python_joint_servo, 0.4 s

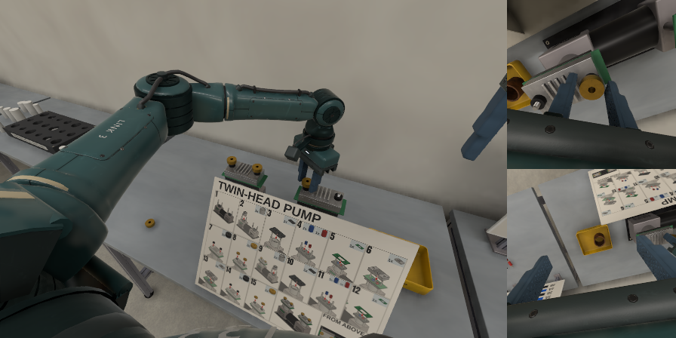R joints 136 35 -105 99 -52 97 -118, 394 -136 477, 0 0 -100, 0 100 0, 110. L joints 92 24 -99 76 94 -83 18, 542 116 213, 0 1 -100, 56 83 0, 37. Torso joints 455. Base. Head 29 40. Camera 104 41 612, 67 37 -64, 48 -88 0
right.servo_j([2.370, 0.605, -1.832, 1.728, -0.902, 1.691, -2.066])
right.gripper.move(0.110)
left.servo_j([1.610, 0.415, -1.729, 1.325, 1.638, -1.448, 0.311])
left.gripper.move(0.037)
torso.move(0.455)
base.move(0.000, 0.000, 0.000)
head.move(0.498, 0.700)

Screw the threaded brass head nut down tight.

right.servo_j([2.357, 0.609, -1.818, 1.731, -0.911, 1.696, -2.058])
left.servo_j([1.618, 0.413, -1.747, 1.325, 1.648, -1.437, 1.216])
torso.move(0.456)
